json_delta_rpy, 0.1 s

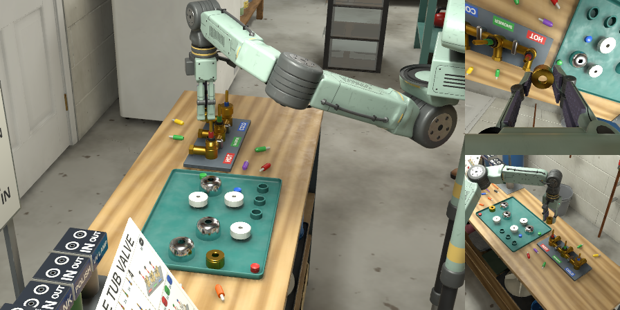R 762 -10 174, 0 0 -100, -47 88 0, 37. Camera 205 1430 869, 28 -84 -47, -95 -32 1

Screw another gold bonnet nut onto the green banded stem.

{"arm": {"position": {"x": 1.3, "y": -13.4, "z": -0.3}, "rotation": {"roll": 0.0, "pitch": 0.0, "yaw": 4.0}, "grip": 0.00}}
